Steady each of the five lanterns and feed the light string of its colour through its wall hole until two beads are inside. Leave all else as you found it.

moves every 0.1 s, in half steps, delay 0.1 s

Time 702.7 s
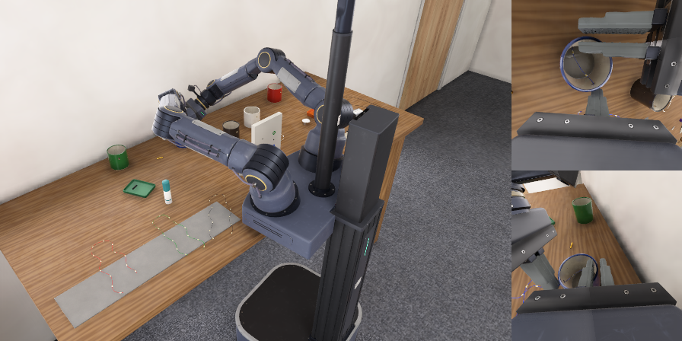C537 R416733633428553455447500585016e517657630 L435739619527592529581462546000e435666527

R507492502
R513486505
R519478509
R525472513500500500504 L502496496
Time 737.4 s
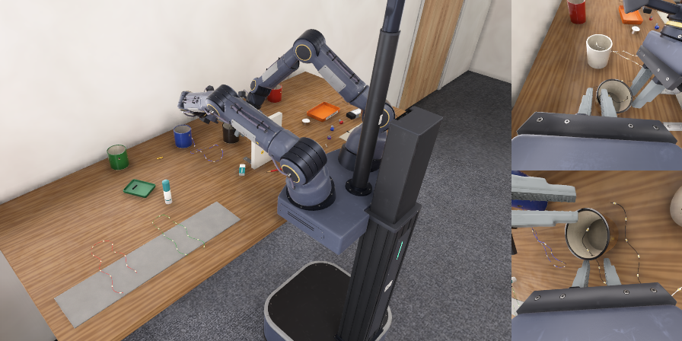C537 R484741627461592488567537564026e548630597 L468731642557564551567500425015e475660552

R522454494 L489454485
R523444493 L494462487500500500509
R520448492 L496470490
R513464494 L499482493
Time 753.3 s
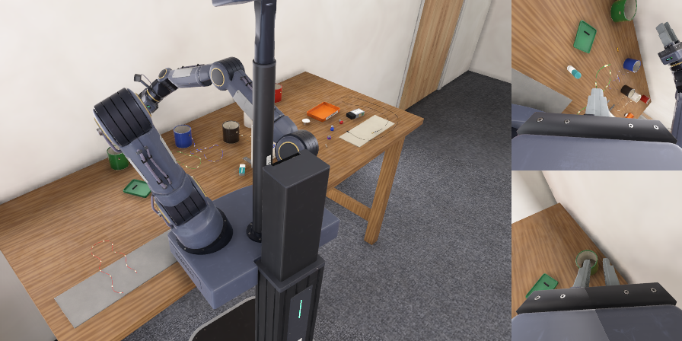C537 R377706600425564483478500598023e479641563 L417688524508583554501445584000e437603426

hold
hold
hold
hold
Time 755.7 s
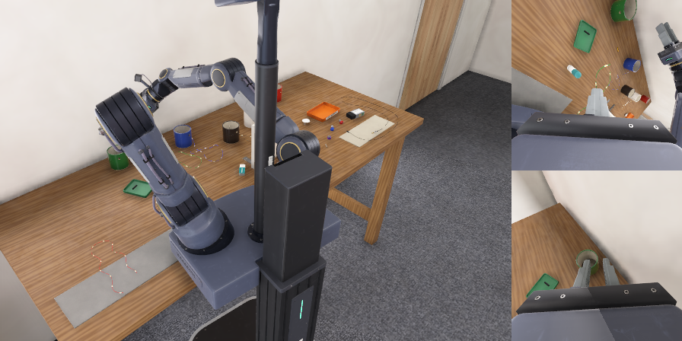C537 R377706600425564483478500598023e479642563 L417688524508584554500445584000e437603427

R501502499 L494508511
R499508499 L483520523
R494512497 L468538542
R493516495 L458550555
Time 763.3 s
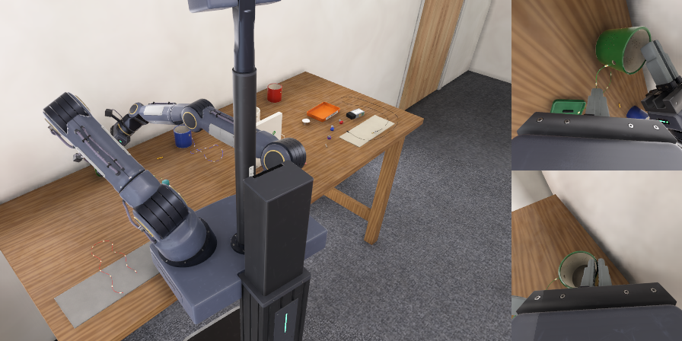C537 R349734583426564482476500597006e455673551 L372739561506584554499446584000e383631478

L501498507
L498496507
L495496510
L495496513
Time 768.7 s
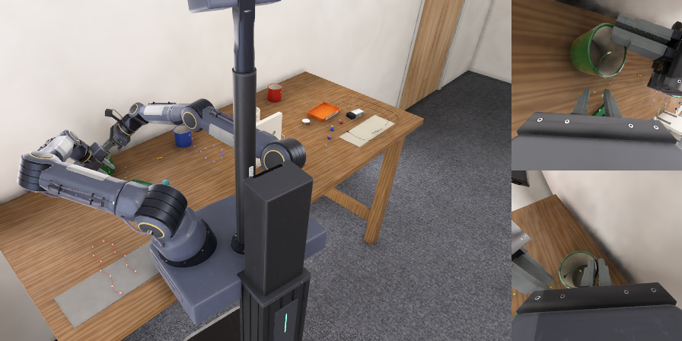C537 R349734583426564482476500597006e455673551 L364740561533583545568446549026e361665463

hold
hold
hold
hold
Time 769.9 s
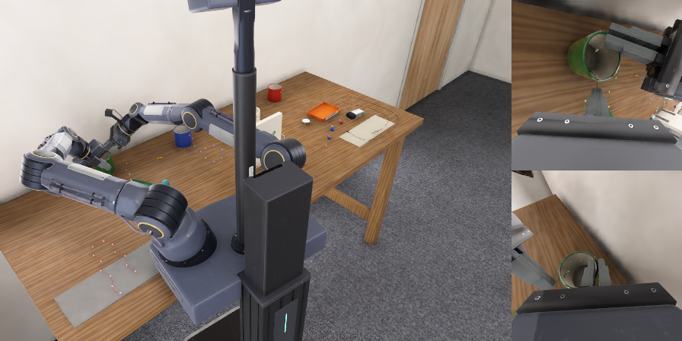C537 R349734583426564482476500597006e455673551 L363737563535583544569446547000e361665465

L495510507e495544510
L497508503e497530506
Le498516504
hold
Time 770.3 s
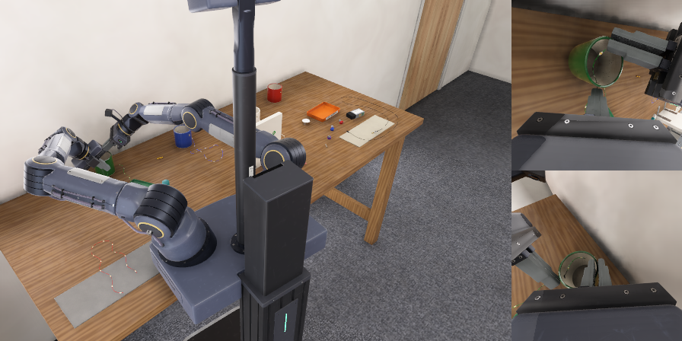C537 R349734583426564482476500597006e455673551 L361739564536583543570446546000e361671466

hold
L503498500
R503498497500500500510
R504498499500500500509
R503498500
hold
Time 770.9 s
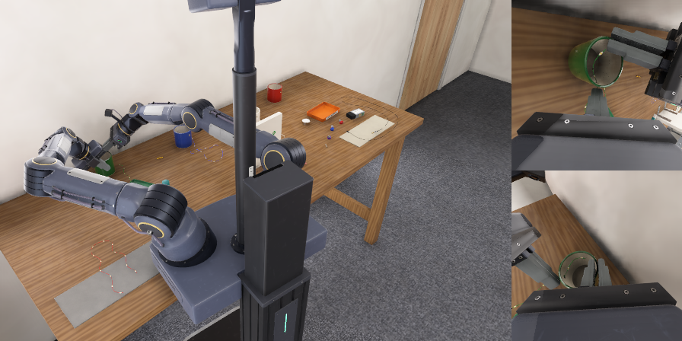C537 R349734583426564482476500597009e455673551 L361739564536583543570446546000e361671466

R504496499 L503498500499502501526
R510490499
R515484502 L504498499501500501500
R522476504
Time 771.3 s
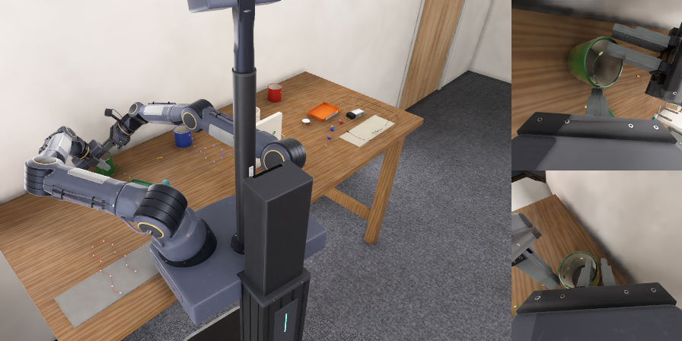C537 R349733584426564482476500597015e455672551 L361739565536583542571446545000e361671466

R527468503500500500504 L503496497
R528460501 L500486492
R527454503500500500507 L498474483
R523456501 L497456476
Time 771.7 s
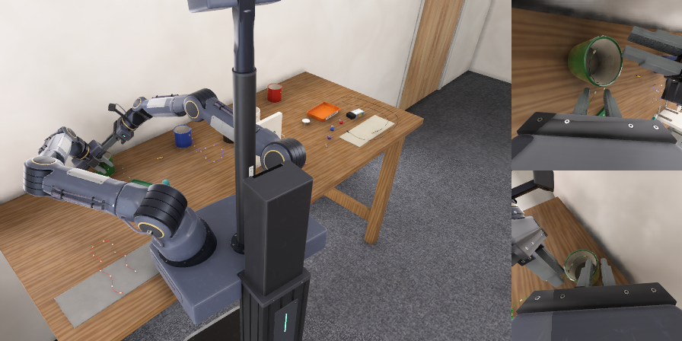C537 R354728585426564482476500597015e458662553 L361738564536583543571446545026e361670465

R517462501500500500509 L500444476
R514472501 L501448480
R513480502 L504464486
R508490500 L503482492
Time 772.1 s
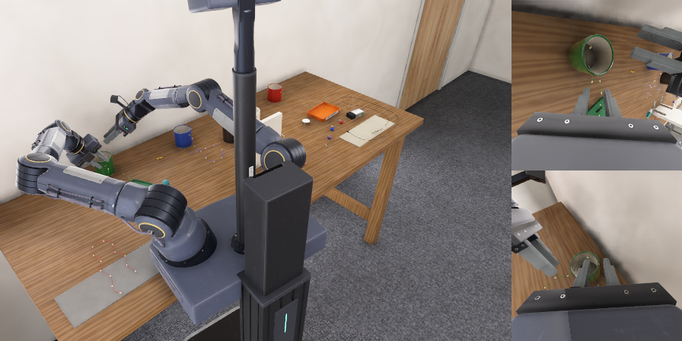C537 R357720585426564482476500597024e461654553 L360729559535583543571446545026e360664460

hold
hold
L503498500
R503498497 L504496499499500499500
R508500490501494499500 L507496493492494497500
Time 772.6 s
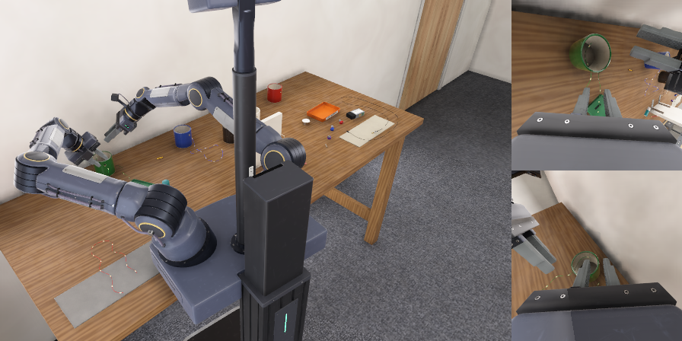C537 R357719585426564482476500597024e461653553 L360727558536583543571446545026e360663459

R514500479502490496500 L509498486483486494500
R521502467503482492500 L514496474474474489500
R526506455505476487497 L516494464465462486500
R534508439506468483500 L513492455458452484500
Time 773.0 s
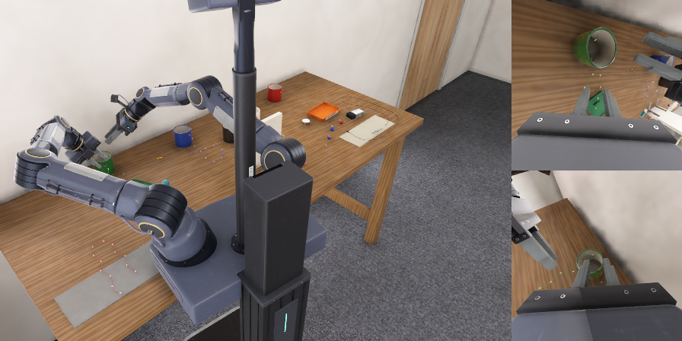C537 R359719582429567477469500595024e461652552 L362726556536586537563449558026e361659460

R542510430509462481500 L507490448455446484497
R545510427512458481500 L501488445457444485500
R546512423515456481495 L497486443458442487500
R548512422517454480500 L493482442460438488500
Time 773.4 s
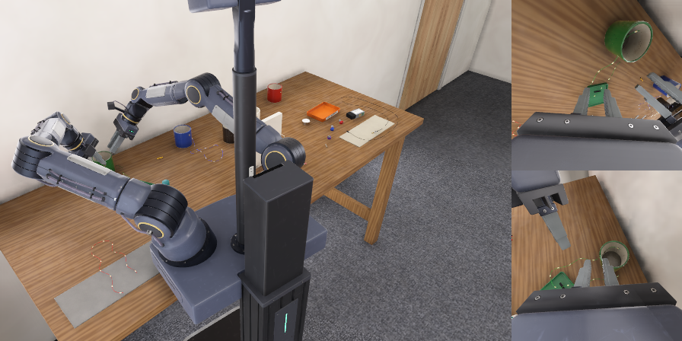C537 R367722568446577466446499584021e460648548 L363725545535591523530466589023e364650459

R548512422518454481500 L489478443462436491500
R546512423519456483500 L487476444465436491500
R548510424521456484500e486474446 L486472443466434493500
R546508429520456487500e487474441 L484470444469434493500
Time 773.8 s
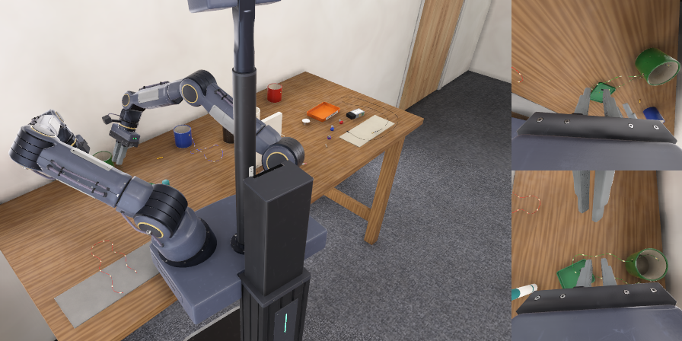C537 R375724554466586463424498565016e458642539 L361721535534593514489489599023e368641456

R546510426522454488500 L481466444472432493500
R546510429523456490500 L480464445475432493500
R544510430523456490500 L481460447476430495500
R545510427524454491500 L481456447478428493500
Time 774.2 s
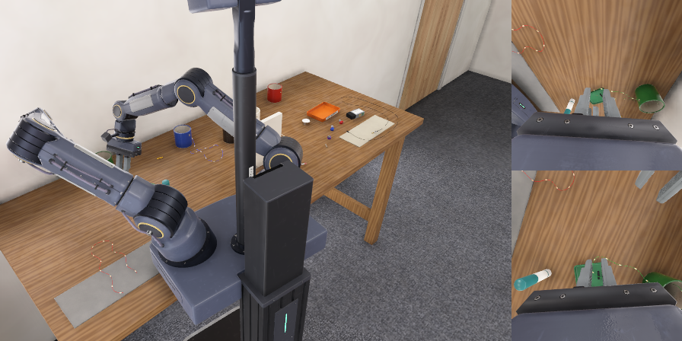C537 R385727537487595471406498534016e456635526 L356714522533594511439512579023e373633451

R543510431524456494500 L483454448482430492500e523468466
R540506434524458497500 L481452450485428492500e526468463
R537506437523460498500 L481450450486428494500
R531506448518466499500 L485454454489434494500
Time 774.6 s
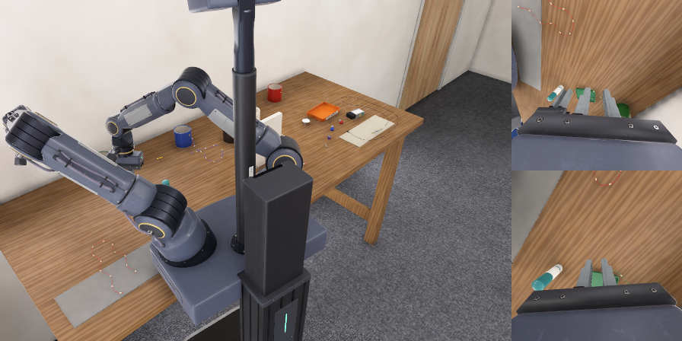C537 R393729522499599486400499502016e457628512 L351705511531594515410525535023e379624443

R525504459514474501500 L486458461492442494500
R517502471510482502500 L490468471495456494500
R512502481507488502500 L494478481496472496500
R508500490503494500500 L499490490499486499500
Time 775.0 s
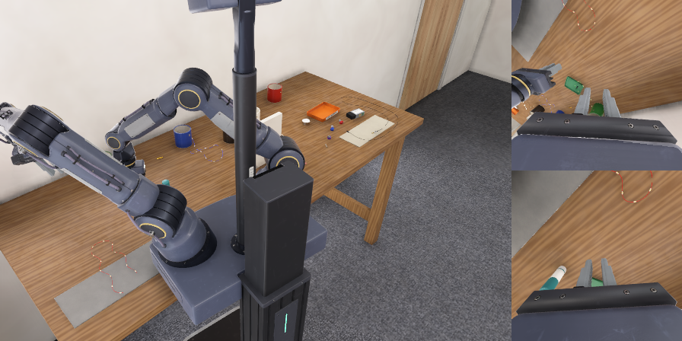C537 R398730514500600496401500483016e460625502 L348697503528594521405530496023e385618438

hold
L503498500500500500500
hold
hold
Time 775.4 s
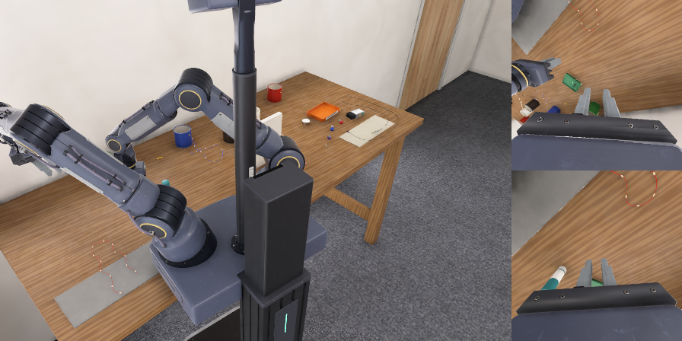C537 R399731512500600498402500479016e460624501 L348696502528593522406531487023e386617437

hold
B494504503
B484511508
R503498494 B472520513
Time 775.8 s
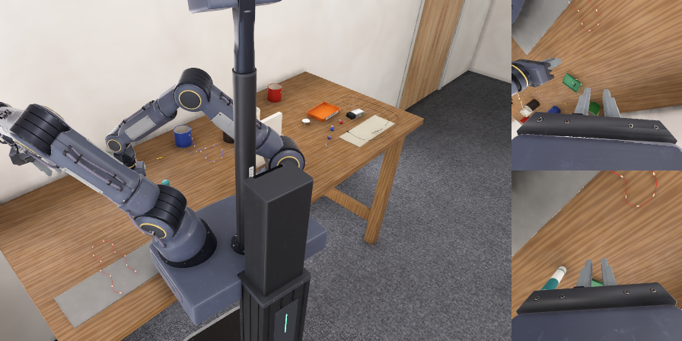C537 R398731511500600498402500479016e460624500 L347696501528594522406531487023e386617436

B462526518
B453531522
B449534524
L504498502 B447536525
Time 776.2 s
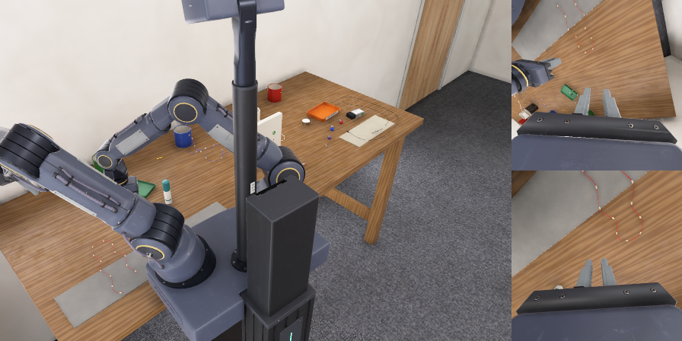C537 R397731488500600498403500474016e459624480 L346696475527593524406531483023e389617413

B449534525
B453531522
B460526519
B470520515
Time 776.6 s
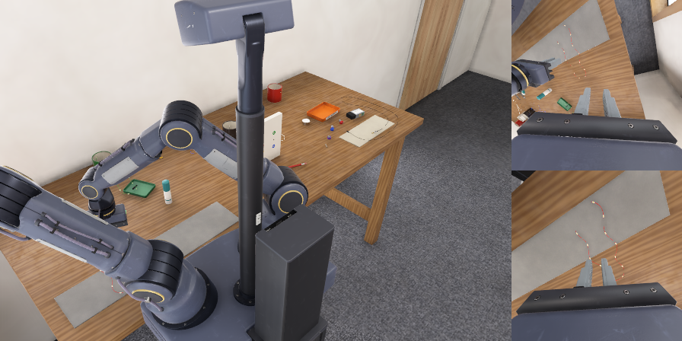C537 R396731456501600499406500467016e459624453 L347696439525593526408531476023e393617381

B481513510
hold
hold
hold
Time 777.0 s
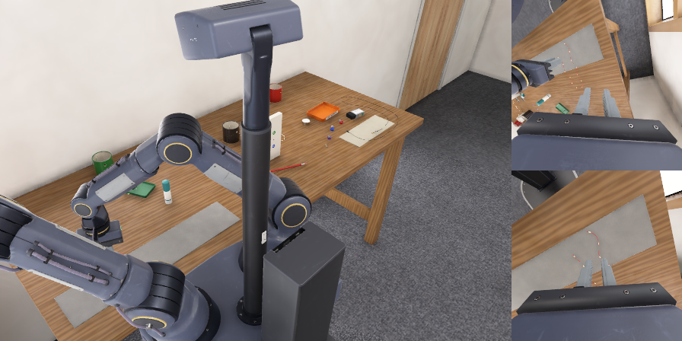C537 R397731442501600499407500464016e460624441 L348695424524593526409531473023e396617367

hold
hold
hold
hold
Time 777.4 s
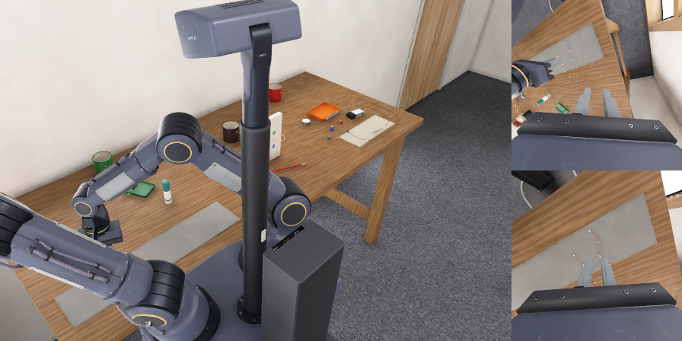C537 R397731443501600498407500464016e459624441 L348696425524593526409531473023e396617367

hold
R500516500
R499538499
R497564500
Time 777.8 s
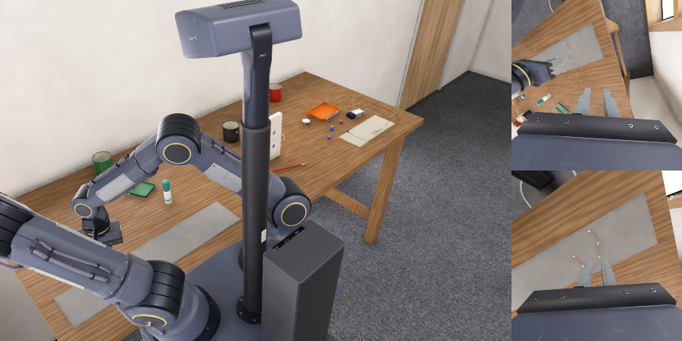C537 R397733443501600498407500464016e459625441 L348695425524593526409531473023e396617367

R497576500501498501500
R500566500
R501546499
R501522499
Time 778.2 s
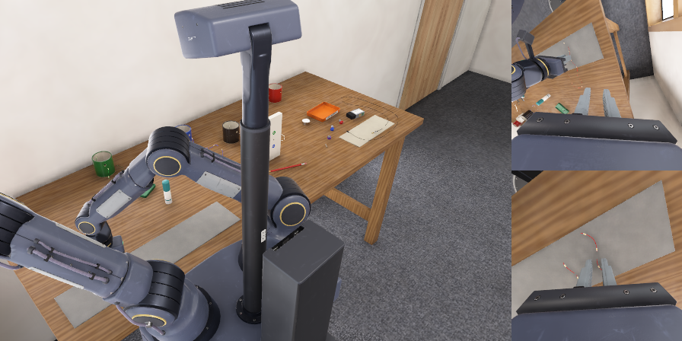C537 R396747443500600499407500464016e453633441 L348696425524593526409531473023e396617367

hold
hold
hold
R503500500
R501504501
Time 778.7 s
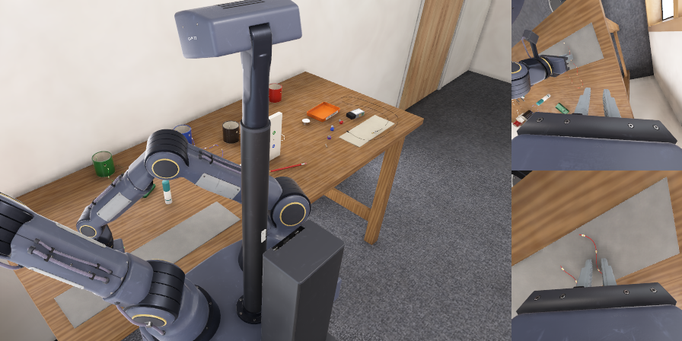C537 R396749443500600499407500464016e452635441 L348696425524593526409531473023e396617367

R501508501
R501508501
R503510500
R503508500
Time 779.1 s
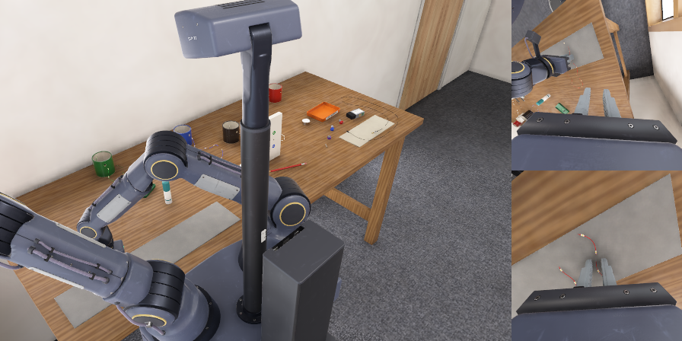C537 R395751443500600499407500464016e451636441 L348696425524593526409531473023e396617367

R503498500
hold
hold
hold
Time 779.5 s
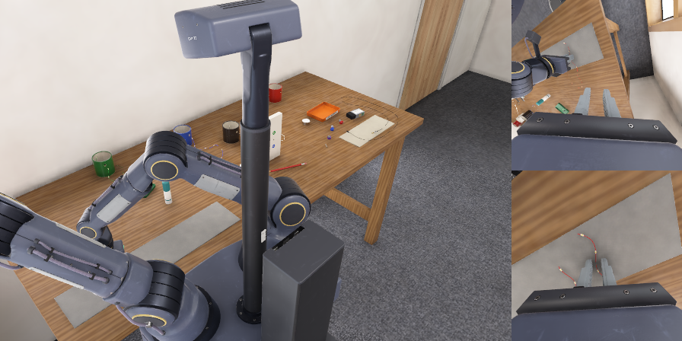C537 R395751443500600499407500464016e451636441 L348696425524593526409531473023e396617367

hold
hold
R501500499
R501502499500500500484
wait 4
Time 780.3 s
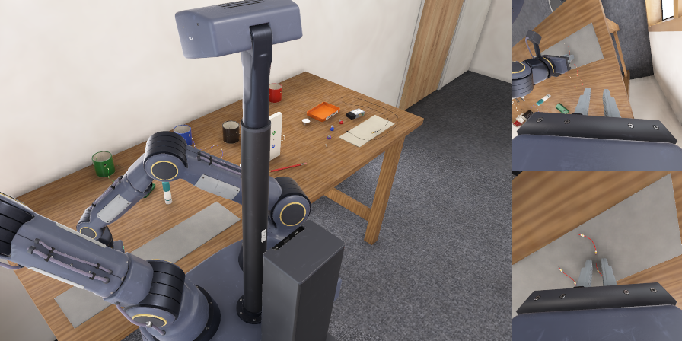C537 R395751443500600499407500464016e451636441 L348696425524593526409531473023e396617367

hold
hold
hold
R504484499 L505498509497494500500
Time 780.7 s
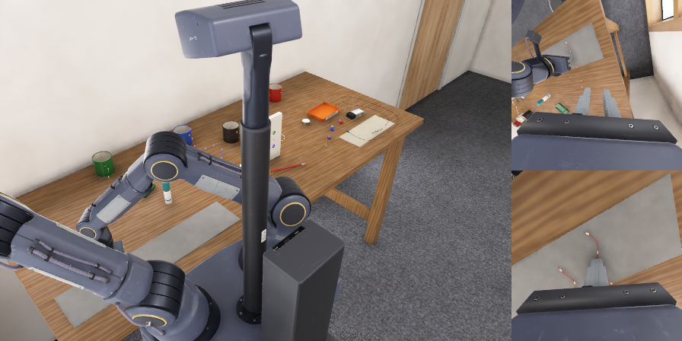C537 R395751443500600499407500464000e451636441 L348696425524593526409531473023e396617367

R506460500 L508498520494488500500
R503426500 L511498533490482498500
R501402501 L515500543487474498500
R503382506496492501500 L517500557483466496500
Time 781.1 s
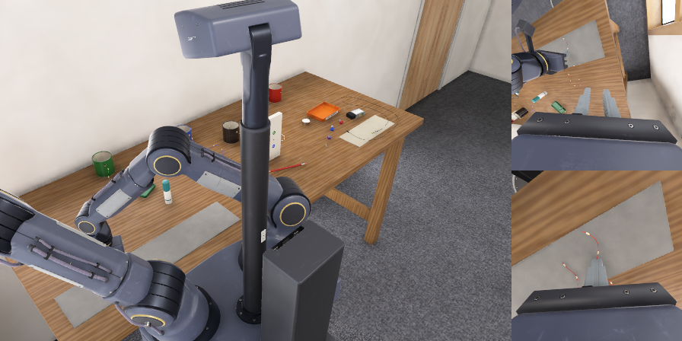C537 R396743443500600499407500464000e454632441 L349696429523594524411530466023e396617369

R504382513494480503500 L521500568480460493500
R503408527488460505500 L523500576481456491500
R504442537483442508500 L523498579479452489500
R505464547483432510500 L523498579479452489500
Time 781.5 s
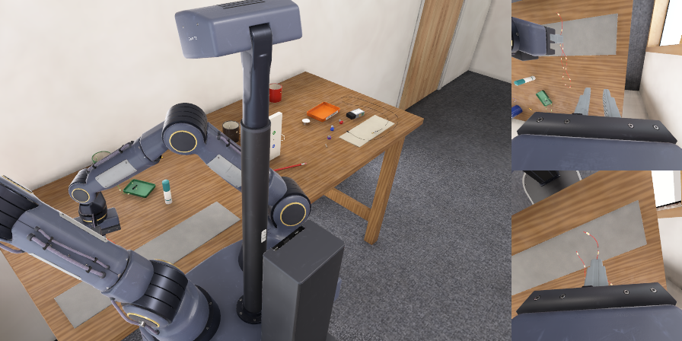C537 R396721445498600494413496450000e463620448 L353696442522596517426528439023e393618379

R505466547485430516500 L526496579482454486500
R505462550486428521500 L527496581484452485500
R506460551487430525500 L527496581485452484500
R506456554492432529500 L527498583485452481500
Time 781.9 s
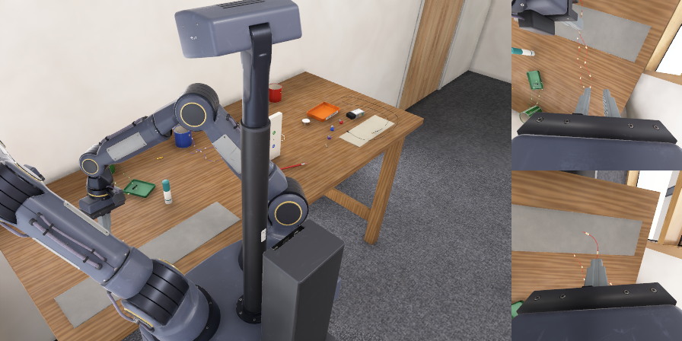C537 R396713455494598481449481416000e468617466 L357696459526596512454523414023e391622393

R507454556497434532500 L527498581488454478500
R508452560501434534500 L527498583491452478500
R511450563505434536500 L527496583491452478500
R513450561508436536500 L527498583492454480500
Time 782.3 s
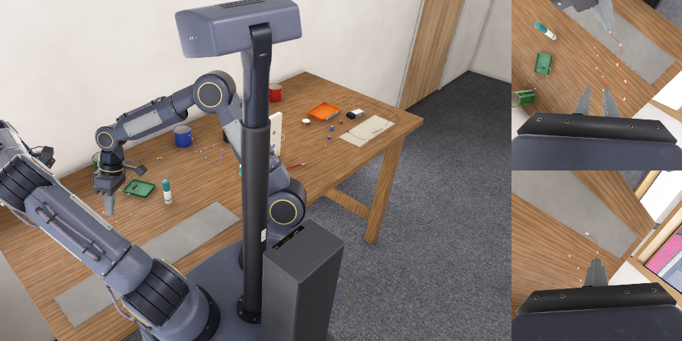C537 R397704467484595472499472404000e478615481 L362695476536592514489519402023e389629407

R515448564512436537500 L527500583495452477500
R518448565518438538500 L526500585498452477500
R521446565521440538500 L524500586500452476500
R524446565526440538500 L526502588503454476500
